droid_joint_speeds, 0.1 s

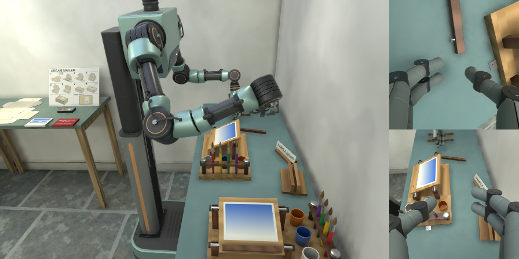R joints 16 44 100 98 -96 22, 474 -262 361, 5 79 -61, 100 -4 2, 46, tips 0 -32 145, 12 31 146, -12 31 147. L joints -3 23 94 45 -88 67, 414 283 78, 4 -36 -93, -43 -85 31, 28, tips 0 23 145, 12 -22 147, -12 -22 147. Torso joints 865. Base. Camera 355 -1141 767, -12 87 -48, 99 10 -6

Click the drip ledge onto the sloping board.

[0.00, 0.00, 0.00, 0.00, 0.00, 0.00, 0.63, 0.000, 0.000, 0.000, 0.000, 0.000, 0.000, 0.000, 0.000, 0.000, 0.22, -0.72, 0.00, -1.27, -0.29, 0.19, 0.78, 0.000, 0.000, 0.000, 0.000, 0.000, 0.000, 0.000, 0.000, 0.000, 0.000, 0.000, 0.000, 0.00]
